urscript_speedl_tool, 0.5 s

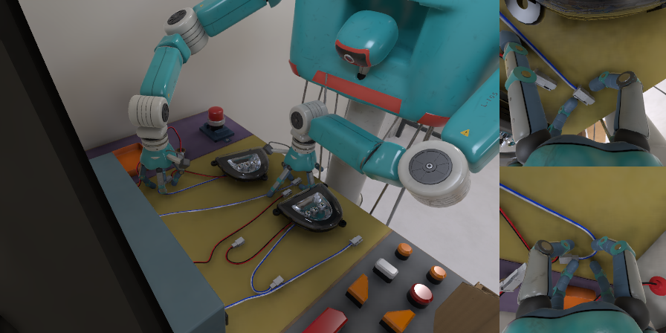R -213 524 569, -2 100 1, -97 -1 -24, 38, tips 0 -26 123, 25 0 123, 0 25 124, -18 0 120. L 147 542 597, -1 100 1, -57 -1 82, 28, tips 0 21 111, 94 0 110, 0 -20 111, -96 0 108. Base. Camera 1403, 2 63 78, 100 -3 0

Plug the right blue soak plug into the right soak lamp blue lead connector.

speedl(in_tool([0.000, 0.003, -0.029, 0.00, 0.00, 0.00]), a=5) # right
rq_move(178) # right
set_thumb([0.000, 0.000, 0.000]) # right
set_index([0.000, 0.000, 0.000]) # right
set_middle([0.000, 0.001, -0.002]) # right
set_ring([-0.018, 0.000, 0.003]) # right
speedl(in_tool([0.000, 0.000, 0.000, 0.00, 0.00, 0.00]), a=5) # left
rq_move(188) # left
set_thumb([0.000, 0.000, 0.000]) # left
set_index([-0.002, 0.000, 0.002]) # left
set_middle([0.000, -0.002, 0.000]) # left
set_ring([0.000, 0.000, 0.000]) # left
set_base([0.000, 0.000, 0.000])
